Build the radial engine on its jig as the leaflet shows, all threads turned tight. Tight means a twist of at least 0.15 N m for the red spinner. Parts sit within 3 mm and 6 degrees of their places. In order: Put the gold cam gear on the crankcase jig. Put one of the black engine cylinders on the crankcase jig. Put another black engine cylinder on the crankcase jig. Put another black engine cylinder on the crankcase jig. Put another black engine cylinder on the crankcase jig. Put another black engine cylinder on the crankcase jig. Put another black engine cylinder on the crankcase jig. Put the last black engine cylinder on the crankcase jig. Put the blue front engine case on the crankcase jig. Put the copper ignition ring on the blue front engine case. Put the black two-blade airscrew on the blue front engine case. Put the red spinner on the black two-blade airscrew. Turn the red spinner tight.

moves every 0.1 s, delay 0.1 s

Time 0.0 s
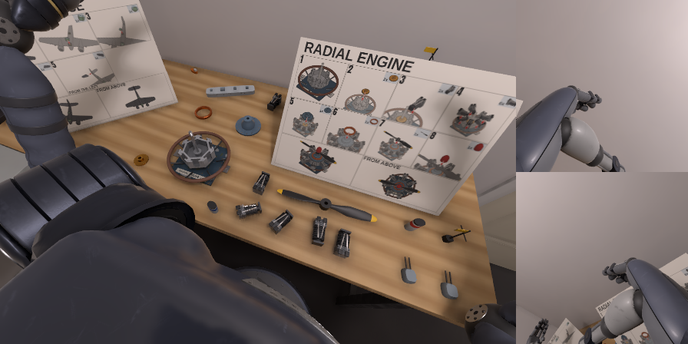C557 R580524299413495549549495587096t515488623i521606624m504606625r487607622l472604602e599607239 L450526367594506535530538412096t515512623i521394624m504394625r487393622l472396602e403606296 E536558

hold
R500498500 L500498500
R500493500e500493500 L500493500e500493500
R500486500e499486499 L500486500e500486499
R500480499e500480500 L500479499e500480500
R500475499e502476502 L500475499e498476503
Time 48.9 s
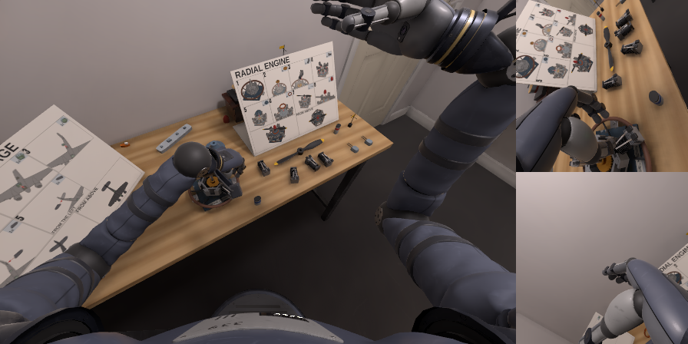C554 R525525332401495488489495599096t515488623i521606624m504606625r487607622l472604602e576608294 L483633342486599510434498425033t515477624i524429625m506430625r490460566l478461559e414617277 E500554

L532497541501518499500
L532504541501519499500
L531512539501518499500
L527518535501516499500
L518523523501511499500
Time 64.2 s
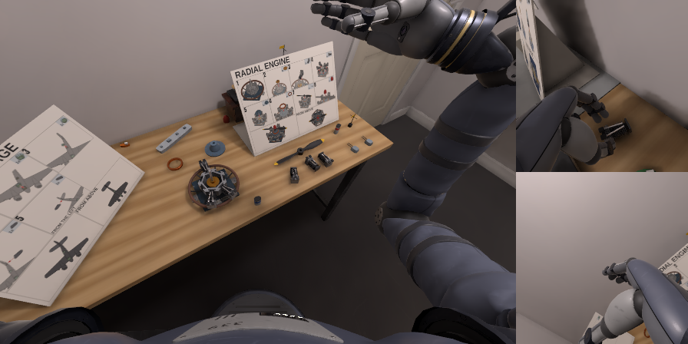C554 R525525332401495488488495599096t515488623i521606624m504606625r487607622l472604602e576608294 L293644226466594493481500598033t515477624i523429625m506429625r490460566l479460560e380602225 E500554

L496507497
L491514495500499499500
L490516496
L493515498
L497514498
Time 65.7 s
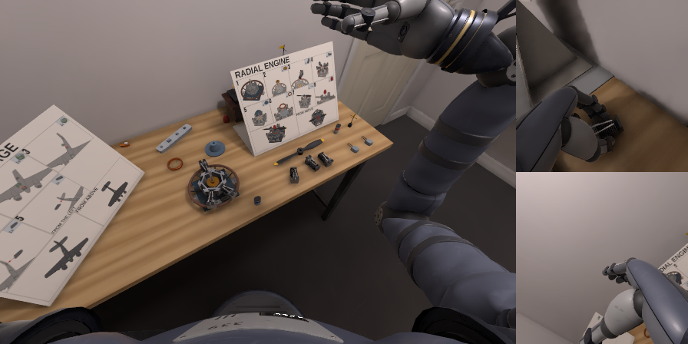C554 R525525332401495488488495599096t515488623i521606624m504606625r487607622l472604602e576608294 L290653224467594493480500598023t515473624i523435626m506435626r490460566l479460560e377600230 E500554

Lt502484496i499506498m500506497r500500499l500500499
Lt503469488i498513495m499513493r500500497l500500497
L500499500t505460481i497519493m499518491l501500497
L500496500t504462482r500500497
L500492500t504462482i498521492m499520491r500500497l501499498
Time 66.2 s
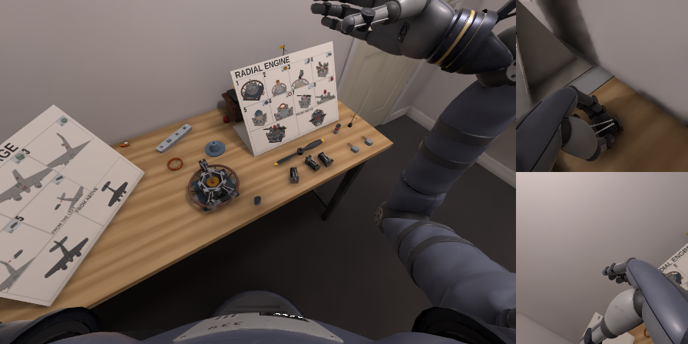C554 R525525332401495488488495599096t515488623i521606624m504606625r487607622l472604602e576608294 L290653224467594493480500598019t515470624i523436625m506436625r490460563l479460557e377600230 E500554

L500486500t504463482l501500498
L500481500t504465484i497519493m499519492r500500497l500500498
L500478500t504467486i497516494m500516493r500499497l500500498
L500480500t503471488i497514495m501514494l500500498
L500488500t503473490i499513496m501512495r500499497l500499498
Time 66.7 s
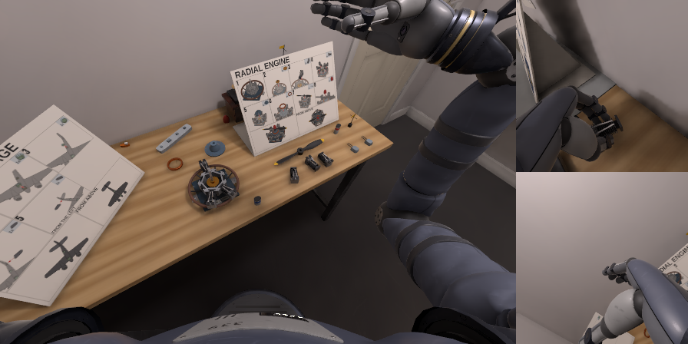C554 R525525332401495488488495599096t515488623i521606624m504606625r487607622l472604602e576608294 L289643224467594493480500598019t515470624i524436625m505437625r490459559l479460554e377599227 E500554

L500496499t502476491i498512496m500512495l500499498
Lt502477492i498511497m499511495r500499498
L500500500t502479493l500499499
L499498501500501501500i499510497m500510496r500499499l500499499
L495487504500508502500i499511497r499499499
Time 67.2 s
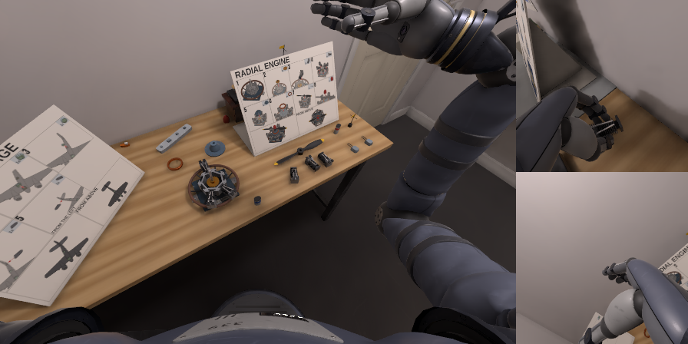C554 R525525332401495488488495599096t515488623i521606624m504606625r487607622l472604602e576608294 L289642224466594493481500598020t515471624i523436625m506436625r490458556l478458551e377599227 E500554

L491474508500516504500t502477492m500511496
L492463514501523505500t502475491i498512496m499512495e506503476
L496457520502528506500r500499500e508503472
L505456527503530506500e512506474
L515458532504530505500t503475491m500512495e513508478
